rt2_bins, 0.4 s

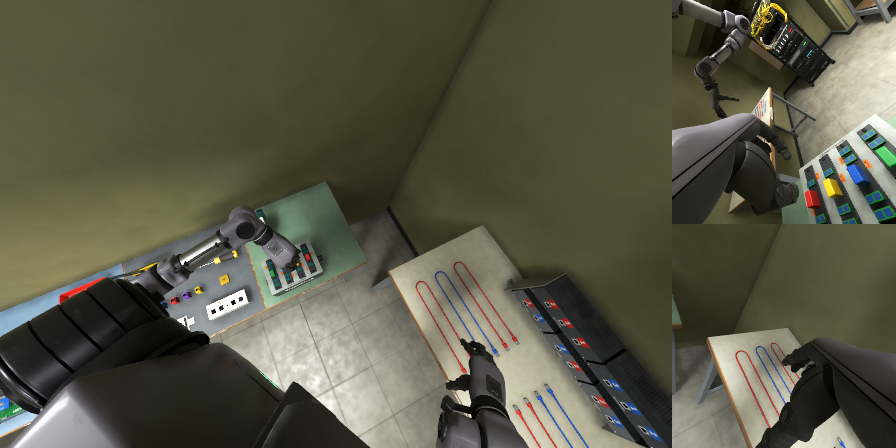R 283 -311 1120, 0 0 -100, 100 0 0, 96, tips 15 -12 123, 26 105 124, 5 106 125, -16 106 122, -40 102 103. L 257 250 1047, 27 -20 -94, 35 93 -10, 18, tips 13 -24 124, 23 -70 125, 5 -44 67, -12 -41 59, -28 -39 53. Base. Camera 206 32 1809, 30 21 -93, 57 -82 0

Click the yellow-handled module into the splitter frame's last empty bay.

0 128 128 128 128 128 128 0 128 128 128 128 128 128 128 128 128 128 128 128 128 128 128 124 124 142 128 128 128 200 128 128 128 128 128 128 128 127 132 128 128 131 128 129 132 128 128 128
